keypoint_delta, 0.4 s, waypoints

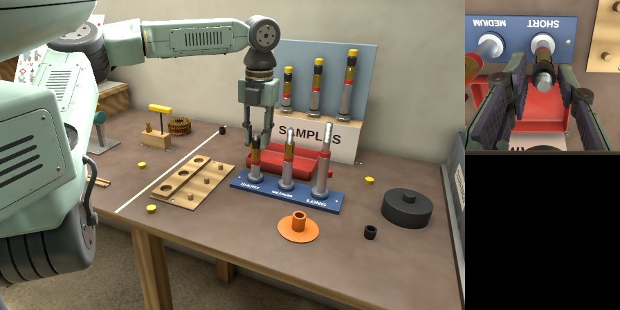R 58 342 738, -1 100 0, -91 -1 42, 32. Base. Camera 1236, 0 47 88, 100 1 0

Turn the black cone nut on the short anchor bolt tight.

R500501501470500512529501488
